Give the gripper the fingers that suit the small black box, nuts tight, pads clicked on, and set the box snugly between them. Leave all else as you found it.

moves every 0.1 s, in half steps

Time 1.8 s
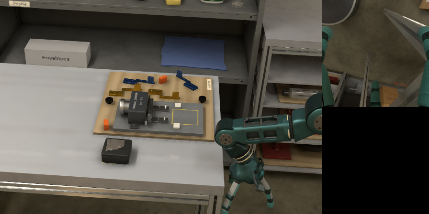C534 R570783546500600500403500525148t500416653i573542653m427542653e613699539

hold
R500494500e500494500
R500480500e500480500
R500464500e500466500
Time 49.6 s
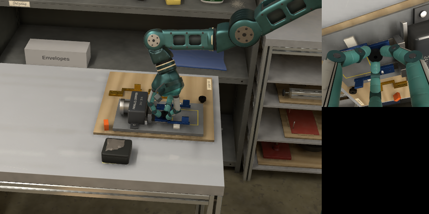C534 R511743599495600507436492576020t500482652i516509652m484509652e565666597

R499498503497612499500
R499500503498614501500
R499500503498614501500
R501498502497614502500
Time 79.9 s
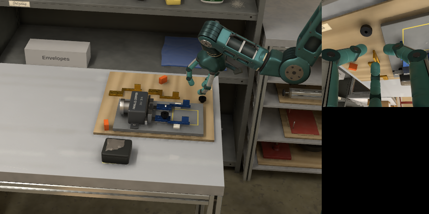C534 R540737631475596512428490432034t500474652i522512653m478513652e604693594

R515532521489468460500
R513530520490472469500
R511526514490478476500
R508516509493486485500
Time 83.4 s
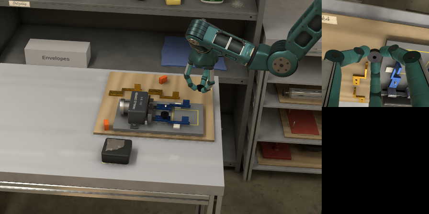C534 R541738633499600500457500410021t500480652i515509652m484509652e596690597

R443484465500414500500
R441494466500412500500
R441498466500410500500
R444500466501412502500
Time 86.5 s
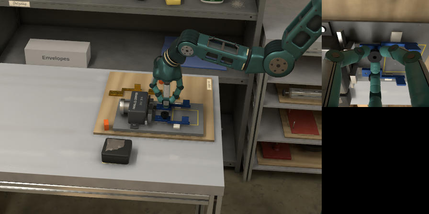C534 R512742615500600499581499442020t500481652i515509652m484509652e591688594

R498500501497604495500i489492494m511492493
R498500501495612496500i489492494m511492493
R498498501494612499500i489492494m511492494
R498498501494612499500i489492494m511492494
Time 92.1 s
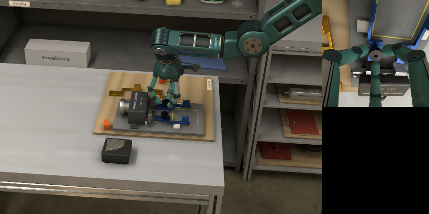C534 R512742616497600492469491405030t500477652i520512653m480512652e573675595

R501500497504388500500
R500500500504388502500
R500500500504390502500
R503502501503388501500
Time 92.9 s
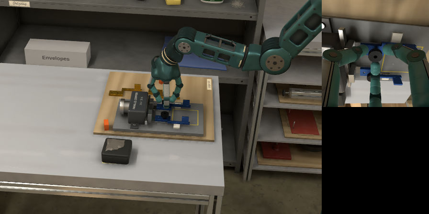C534 R512742616504600498589495454030t500477652i520512653m480512652e589687595

hold
R502502499500500500500
hold
hold
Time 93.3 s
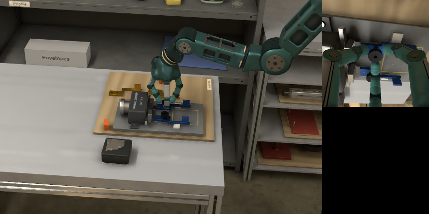C534 R512742615504600498589495455030t500477652i520512653m480512652e590687595

hold
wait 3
R502500499500502500500t500504500i495497499m504498500
R502500499500504500500
R500500500500508500500t500504500i495497500m504498500
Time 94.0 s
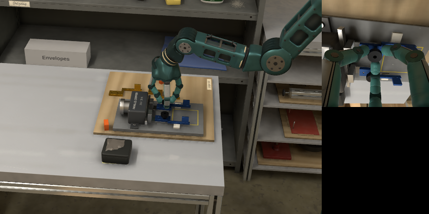C534 R512742615504600498589495454024t500479652i517510652m482510652e590687595

R500500500500520500500t500499500i496498500m504498500
R500502500499554498500t500502499i498499499m502499499
R500502500499590498500t500506498i494496497m506496497
R500500500499610498500t500510496i490494494m510494494
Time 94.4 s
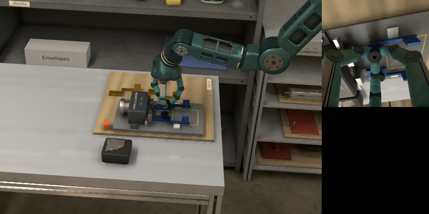C534 R512743615503600495566494425022t500479652i516509652m483510652e587686594

R500500500499614498500t500511496i488493494m512493494
R501500502497614499500
R501498502497612499500t500510496i489494494
R501498502496612500500
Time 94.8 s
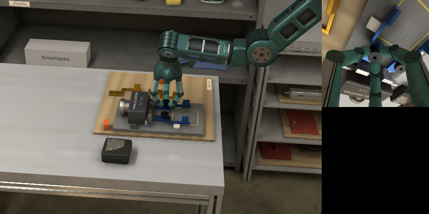C534 R512743615499600492499492400020t500481652i515509652m484509652e576678594

R501500502496612500500m512493494
R501500502496614500500
R503498501497614502500
R503498501498614501500
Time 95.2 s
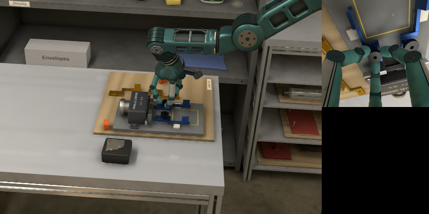C534 R512743615491599494420489441020t500481652i515509652m484509652e567668597

R503498501498612501500
R502498499498612501500
R502498499498612501500
R502498499498614501500
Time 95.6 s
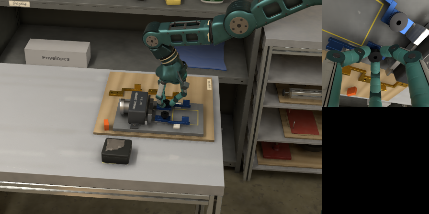C534 R512743615489599502401489507020t500481652i516509652m484509652e562661602

R500498500498614501500
R500500500498614501500
R501500502497614502500
R500498500497614502500
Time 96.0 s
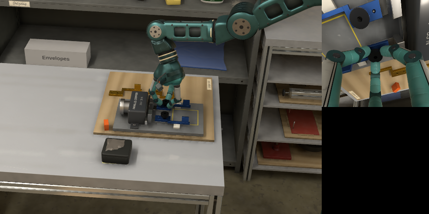C534 R512743615495599510446489584020t500481652i516509652m484509652e566666606

R500500500497614502500
R501500502497614502500
R501498502495614503500
R501500502496614505500
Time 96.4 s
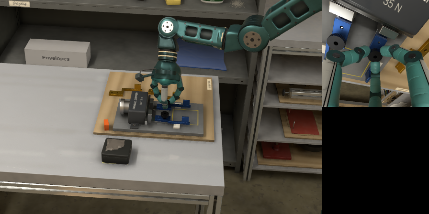C534 R512743615503600508524491597020t500481652i516509652m485509652e576676606

R501500502498614504500
R503498501499616506500
R502500499499614506500
R502500499500614504500
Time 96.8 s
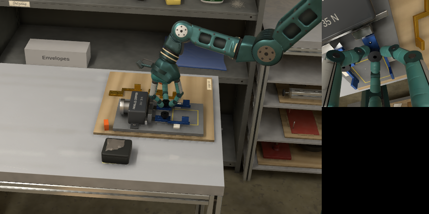C534 R512743615506600502588493547020t500481652i516509652m485509652e587684601

R500498500500606504500
R500498500503568505500
R500498500502526503500
hold
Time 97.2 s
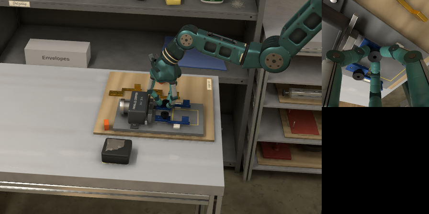C534 R512743615505600499600495499020t500480652i516509652m485509652e590687598

R500498500501500502500
Rt500506498i493495497m507496497
R500498500501490502500t500502499i498498499m502499499
R500498500500476500500t500499500i501500500m499500500
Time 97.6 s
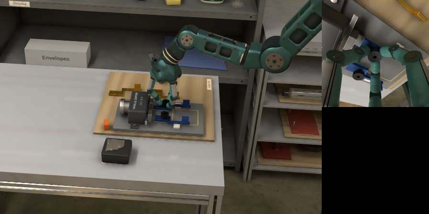C534 R512743615505600500600495501021t500480653i516509652m484509652e590687598

R500498500501442497500t500499500i501501500
R500498500501408497500t500498500i501501500m499501500
R500498500502390499500t500498500i502501500m498501500
R500500500502388499500t500499499
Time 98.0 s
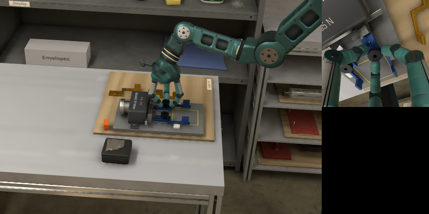C534 R512743615505600504583493555026t500477653i518510653m483510652e586684601

R500498500501386497500
R499498498501386497500m499501500
R499498498502388499500
R500500500503390501500
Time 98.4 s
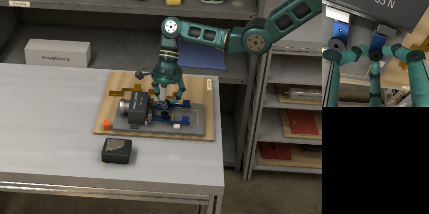C534 R512742615502600508525492596028t500477652i519511653m481511652e576676606

R500500500503388501500
R500498500503386501500
R500498500503388501500i501500500m499500500
R501498502503390501500
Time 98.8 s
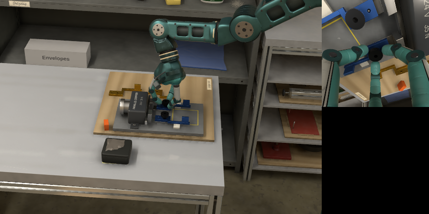C534 R512743615493599509439489578029t500477652i519511652m481511652e566666606

R503498501502388499500
R502498499500388500500
R500500500500388500500
R500500500500388500500
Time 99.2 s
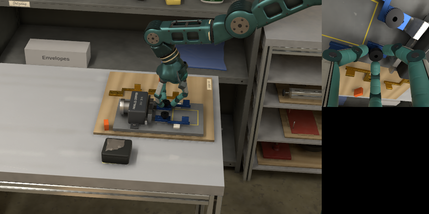C534 R512742616488599501401488509029t500477652i520511653m480511652e563662602

R498500501502388499500
R498500501503388498500
R500500500502388496500
R499500498503386498500
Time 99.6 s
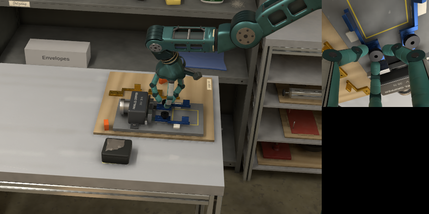C534 R512742616492599493426490434029t500477652i520511653m480511652e567669597

R499500498503386498500
R500502500504388500500
R500500500504388500500
R502500499504388500500
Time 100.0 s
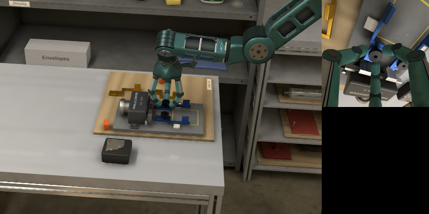C534 R512742615500600492498492400029t500477652i520511653m480511652e577679594

R501500497504388502500
R502502499502388503500
R502502499501388502500
R501502502501396502500
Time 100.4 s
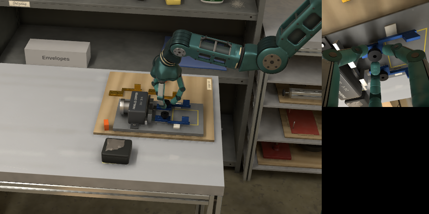C534 R512742615505600496572494431029t500477652i520511653m480511652e587686594

R499502503502434503500
R498500501499474503500
hold
hold
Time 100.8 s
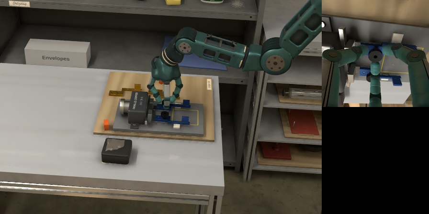C534 R512742615504600498589496455029t500477652i520511653m480511652e590687595

R503502501500504500500t500502500i497498500m502499500
R503502501500506500500t500504500i495497500m504498500
R502500499500508500500m504498500
R500500500500518500500t500504500i495497500m504497500
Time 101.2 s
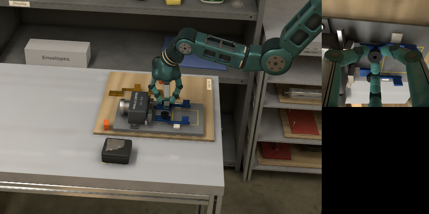C534 R512743615504600498588496452024t500479652i517510653m483510653e590687595

R500500500499554498500t500501500i498499499m502499499
R500500500498590497500t500505498i493496496m507496496
R500500500498610497500t500508496i489493494m511493494
R500500500499614498500t500510495i488493493m512493493
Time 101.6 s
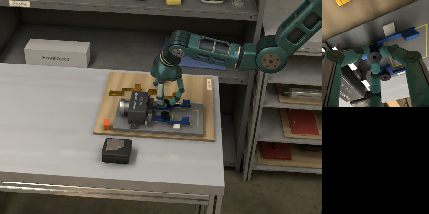C534 R512743615503600494549493413021t500480652i515509652m484509652e584684593

R500500500499614498500m512493494
R501498502497614499500
R501498502496612500500
R501498502497612502500
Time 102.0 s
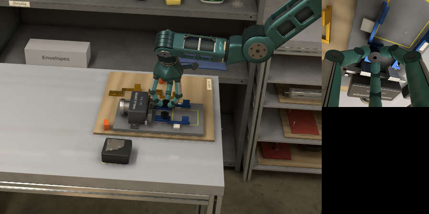C534 R512743615498600492479491403020t500481652i515509652m484509652e573676594

R501498502498612501500
R501498502498612501500
R503498501497612502500
R503498501497614502500
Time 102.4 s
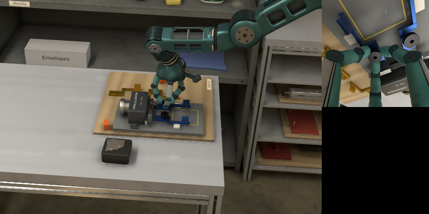C534 R512743615490599496410489458020t500481651i515509652m484509652e565666598

R503498501498614501500
R503498501498614501500
R502498499498614501500
R500498500498612501500
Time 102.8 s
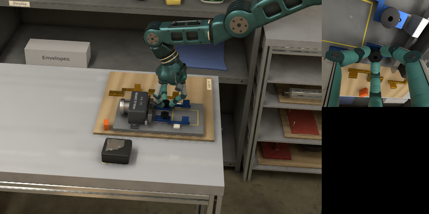C534 R512743615489599504405488528020t500481651i516509652m484509652e563662603

R500498500498612501500
R501498502497614499500
R500498500496614500500
R500498500497614502500
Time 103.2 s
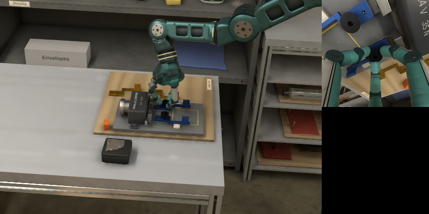C534 R512743615497599510455489589020t500481651i516509652m484509652e568668606

R501498502497614502500
R501498502495614503500
R501498502496614505500
R502498499499614506500
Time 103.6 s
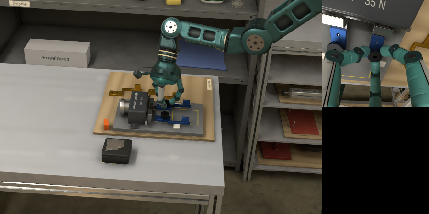C534 R512743615504600507534492594020t500481652i516509652m485509652e579678605

R502498499499614506500
R502498499499614506500
R502498499500616504500
R500498500501606506500
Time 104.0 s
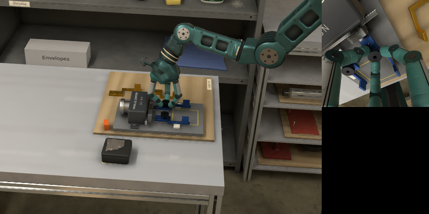C534 R512743615507600501596493528020t500480652i515509652m485509652e588686600

R500498500501568506500
R500498500502526503500
hold
hold
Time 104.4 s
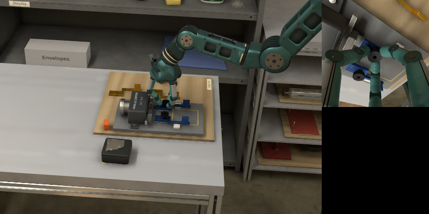C534 R512743615505600499600495498020t500480652i515509652m484509652e590687598

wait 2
R499496498t500506498i492494496m507496496
Ri492494496
Ri492494496
Ri491494496m508495496
Ri491493495
Rt500507497i491493495m509495496
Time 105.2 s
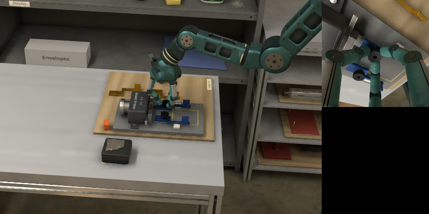C534 R512743615505600500600495499021t500480652i516509652m484509652e590687597

R500496500500496500500t500503499i495497498m505497498
R500496500500486500500t500499500i499500500m500500501
R499496498500460500500i501501500m499500500
R502496499499422498500t500498500i501501500m499501500
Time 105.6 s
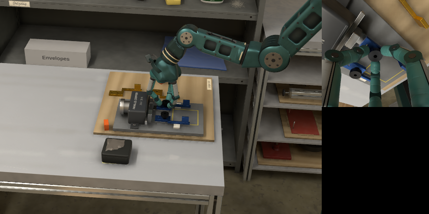C534 R512742615505600501598495519024t500479652i518510653m483510653e590687598

R500498500501396497500t500498500i501501499m498501499
R498500501501388497500
R498500501501388497500
R500500500502388499500
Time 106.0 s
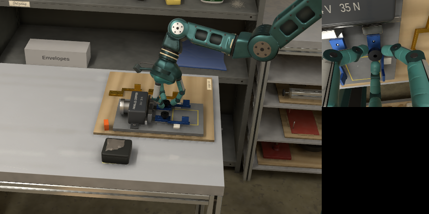C534 R512742615504600506553492584027t500477652i518511652m481511652e582681604

R502500499502388499500t500501500
R502498499503388498500t500501500i502501500
R500498500504388500500t500500499m499500500
R500498500503386501500t500499500
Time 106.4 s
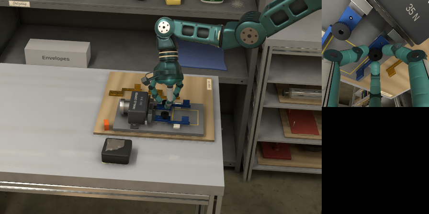C534 R512742615498599510485490598028t500478652i520511652m481511652e572672606

R500500500503388501500
R500498500503388501500
R502498499500388500500
R503498501500388500500
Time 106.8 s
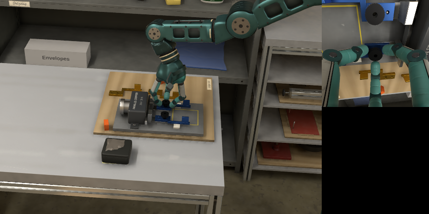C534 R512742615490599507418488556029t500477652i520512652m481511652e564663605

R500500500500388500500m499500500
R500500500502388499500
R498500501502388499500
R500500500501388497500
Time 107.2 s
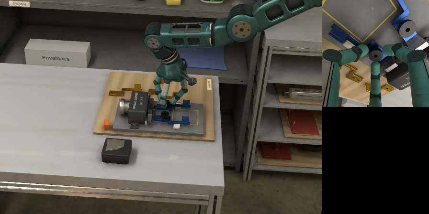C534 R512742616489599496406488468030t500477652i520512652m480512652e564664600

R499500498501388497500
R500500500503388498500
R500500500504388500500
R500500500504388500500
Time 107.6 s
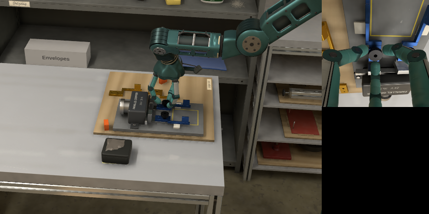C534 R512742615496600491459491409030t500477652i520512652m480512652e570673595

R499502498504388500500
R499502498504388500500
R500500500504388500500
R502500499504388502500
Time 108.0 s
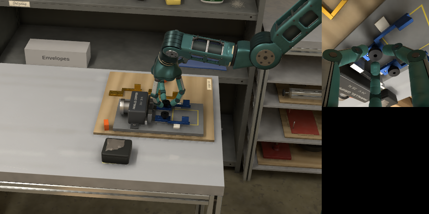C534 R512742615503600494538493408030t500477652i520512652m480512652e581682593

R503502501502388503500
R503502501501388502500
R500500500501412502500
R498500501501456502500
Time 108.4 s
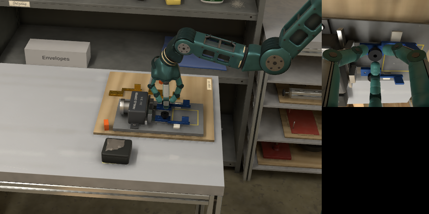C534 R512742615504600498588495453030t500477652i520512652m480512652e589687595

hold
R500502500498498501500
hold
hold
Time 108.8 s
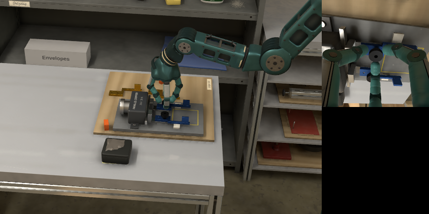C534 R512742615504600498589496455030t500477652i520512652m480512652e590687595

hold
hold
hold
R502502499
hold
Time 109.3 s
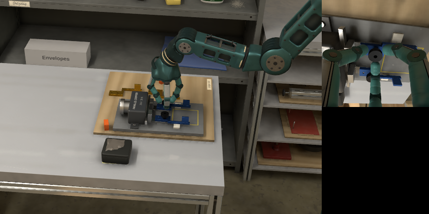C534 R512743615504600498589495455030t500477652i520512652m480512652e590687595

hold
hold
R500500500500502500500t500504500i496498500m503498500
R500500500500506500500
R500500500500510500500t500504500i496498500m504498500
